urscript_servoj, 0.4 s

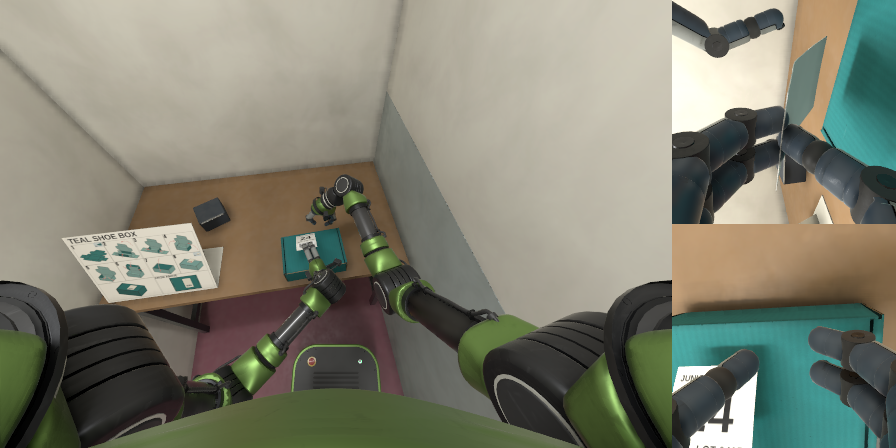R joints -19 27 71 46 -84 95, 611 63 173, 11 16 -98, 21 -97 -13, 30, tips 0 -24 146, 12 23 147, -12 23 147. L joints -42 -12 106 -34 -81 67, 488 106 181, 89 40 -23, -23 -6 -97, 0, tips 0 5 144, 12 -6 145, -12 -6 146. Torso joints 749. Base. Head 0 57. Camera 103 1 941, 54 0 -84, 0 -100 0
servoj([-0.3321, 0.4754, 1.2316, 0.8111, -1.4690, 1.6606]) # right
rq_move(194) # right
set_thumb([0.000, -0.024, 0.146]) # right
set_index([0.012, 0.023, 0.147]) # right
set_middle([-0.012, 0.023, 0.147]) # right
servoj([-0.7320, -0.2133, 1.8542, -0.5998, -1.4129, 1.1612]) # left
rq_move(255) # left
set_thumb([0.000, 0.005, 0.144]) # left
set_index([0.012, -0.006, 0.145]) # left
set_middle([-0.012, -0.006, 0.146]) # left
set_torso([0.749])
set_base([0.000, 0.000, 0.0000])
set_head([-0.0004, 0.9960])

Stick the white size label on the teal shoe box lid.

servoj([-0.3330, 0.4731, 1.2362, 0.8109, -1.4698, 1.6624]) # right
set_thumb([0.000, -0.024, 0.145]) # right
set_index([0.012, 0.024, 0.146]) # right
servoj([-0.7513, -0.1339, 1.7540, -0.5825, -1.4018, 1.1780]) # left
set_thumb([0.000, -0.017, 0.131]) # left
set_index([0.012, 0.014, 0.135]) # left
set_middle([-0.012, 0.015, 0.135]) # left
set_base([0.000, 0.000, 0.0005])
